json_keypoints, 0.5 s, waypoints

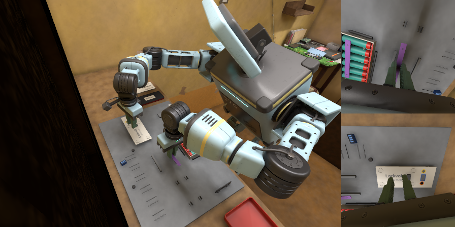R 601 -139 905, -1 -1 -100, 25 -97 1, 21. L 516 60 880, 1 -1 -100, 100 9 1, 10. Base. Camera 754 408 1483, -39 -62 -68, -87 49 5
{"right": {"points": [602.0, -137.7, 1025.4, 595.9, -119.7, 905.2, 606.2, -159.1, 905.7]}, "left": {"points": [515.5, 60.6, 1000.2, 531.4, 61.1, 880.3, 501.3, 58.3, 880.1]}, "base": [0.0, 0.0, 0.000]}

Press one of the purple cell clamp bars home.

{"right": {"points": [614.7, -147.3, 1021.1, 610.7, -129.0, 900.8, 617.7, -169.2, 901.4]}, "left": {"points": [431.4, 24.3, 995.5, 441.7, 23.3, 875.5, 421.5, 23.0, 875.5]}, "base": [0.0, 0.1, 0.000]}
